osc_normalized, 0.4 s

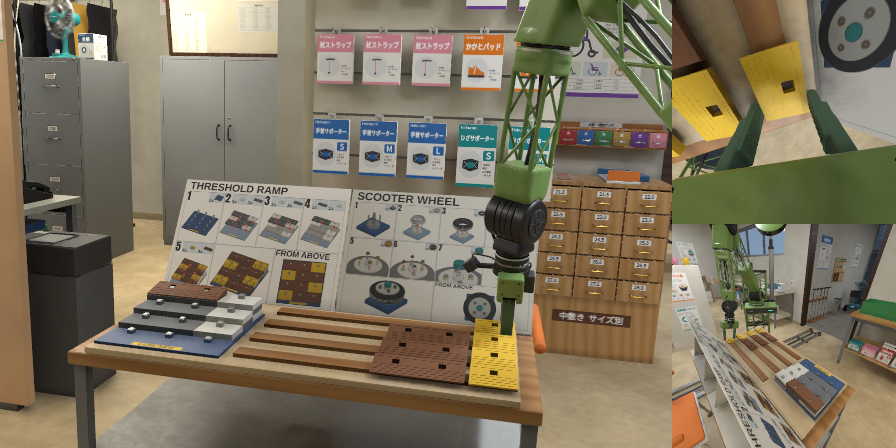R 642 -228 29, 10 -18 -98, 46 -86 20, 56. Base. Camera 48 969 478, 65 -74 -19, -75 -67 3

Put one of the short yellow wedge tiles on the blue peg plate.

[0.033, 0.021, 0.200, 0.000, 0.000, 0.000, 0.10, 0.000, 0.002, 0.000]
